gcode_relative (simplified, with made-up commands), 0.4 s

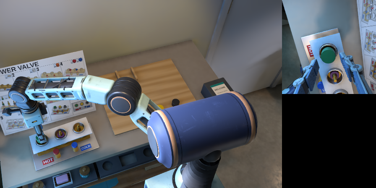R 431 485 137, 0 0 -100, 100 4 0, 54. Base. Camera -262 390 1193, 55 -27 -79, -39 -92 5

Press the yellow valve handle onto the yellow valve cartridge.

G91 G1 X-0.8 Y-86.2 Z16.6
